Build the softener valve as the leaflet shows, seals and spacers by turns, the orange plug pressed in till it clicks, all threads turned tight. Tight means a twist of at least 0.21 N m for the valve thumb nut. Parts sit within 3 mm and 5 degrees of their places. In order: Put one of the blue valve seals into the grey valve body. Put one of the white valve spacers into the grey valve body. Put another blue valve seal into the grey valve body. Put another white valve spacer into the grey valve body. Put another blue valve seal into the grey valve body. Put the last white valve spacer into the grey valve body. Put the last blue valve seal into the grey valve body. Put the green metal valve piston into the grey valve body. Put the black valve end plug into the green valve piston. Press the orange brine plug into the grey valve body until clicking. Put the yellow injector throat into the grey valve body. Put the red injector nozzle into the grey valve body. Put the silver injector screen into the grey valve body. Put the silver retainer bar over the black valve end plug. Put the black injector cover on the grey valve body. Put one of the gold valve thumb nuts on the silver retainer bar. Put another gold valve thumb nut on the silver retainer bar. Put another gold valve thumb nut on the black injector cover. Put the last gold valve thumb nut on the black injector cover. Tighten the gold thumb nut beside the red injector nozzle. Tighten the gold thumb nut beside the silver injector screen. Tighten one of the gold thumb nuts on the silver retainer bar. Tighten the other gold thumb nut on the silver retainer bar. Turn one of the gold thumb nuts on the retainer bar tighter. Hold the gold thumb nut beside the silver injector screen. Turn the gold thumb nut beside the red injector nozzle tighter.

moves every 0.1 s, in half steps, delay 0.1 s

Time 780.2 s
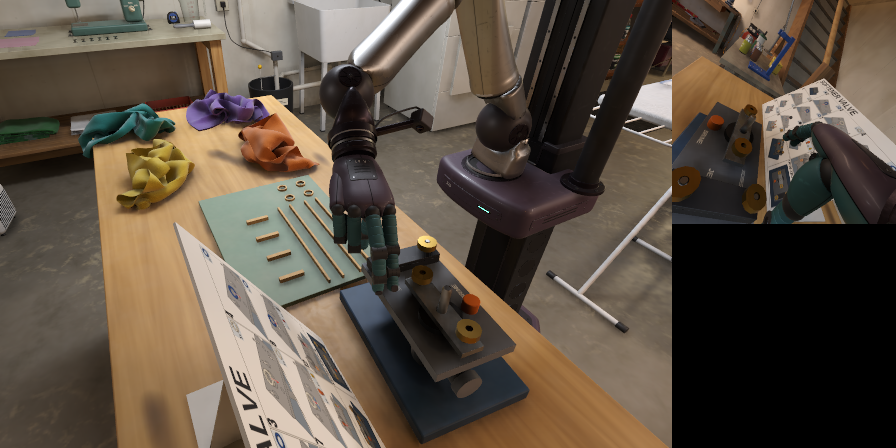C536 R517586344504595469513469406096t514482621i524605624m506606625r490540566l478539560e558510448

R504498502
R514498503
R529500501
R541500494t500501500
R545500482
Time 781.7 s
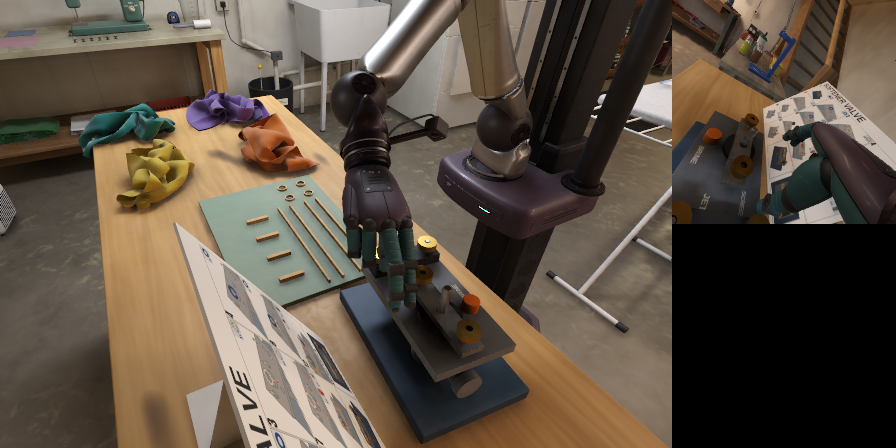C536 R520587338505595469513469406087t520504627i524605624m506606625r490540566l478539560e558511445

R499500538t494475493
R524500523t502478493
R538498499t502494498
R544498484t503504502
R539498472t502507503
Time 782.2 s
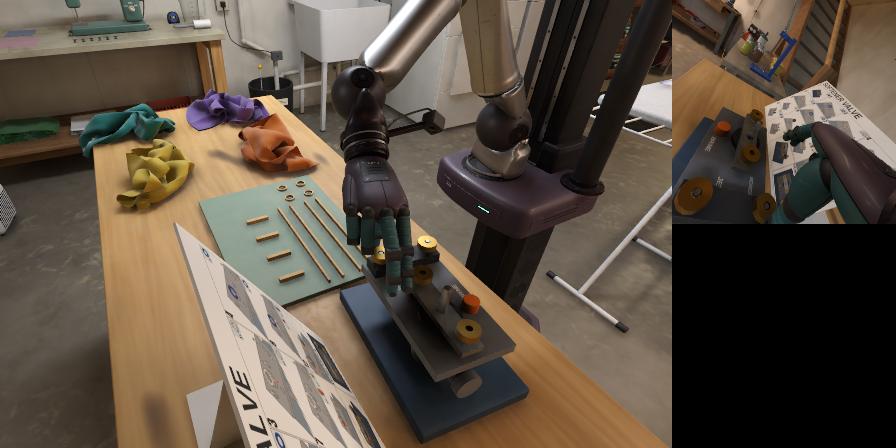C536 R522587343504595469513469406096t513480620i524605624m506606625r490540566l478539560e560509448

R531498466t503510504
R516498463t502514505
R497500471t499516506
R476500490t498510503
R465498507t499501500
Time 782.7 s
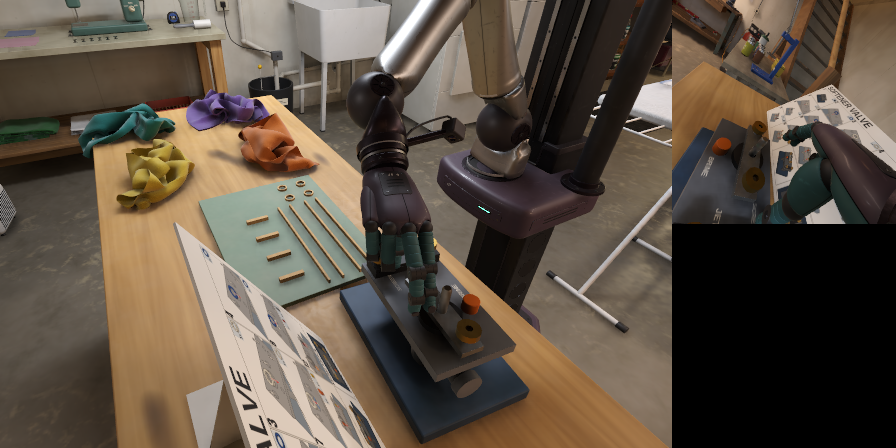C536 R525587336504595470513469406096t516491624i524605624m506606625r490540566l478539560e560509445

R460496522t499496499
R461498532t498493498
R468498540t495488497
R480498544t494482495
R502500537t497475493e515490510
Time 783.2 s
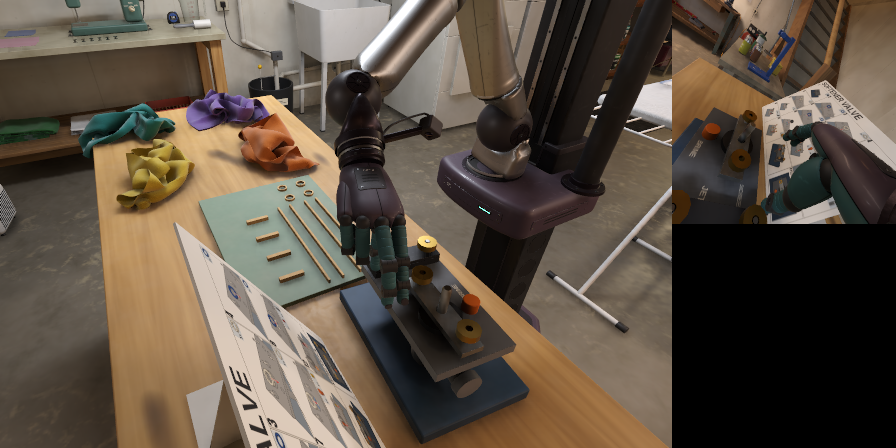C536 R519587339504595469513469406086t516505627i524605624m506606625r490540566l478539560e557511446

R525500522t502479493
R539500498t502496499
R542498483t502505502
R539498472t502507503
R533498465t503509504
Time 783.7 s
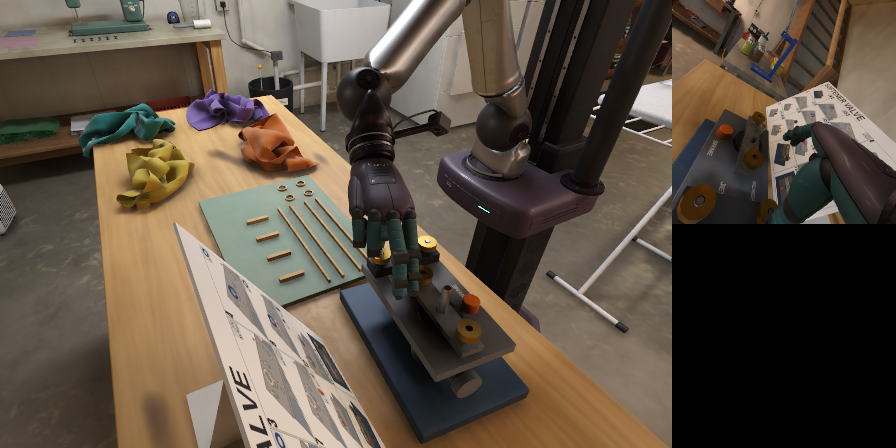C536 R522587342504595469513469406096t512479619i524605624m506606625r490540566l478539560e561509448

R518498464t502513505
R497498471t499515505
R476498490t498511503
R466498505t498503501
R460498522t499497499
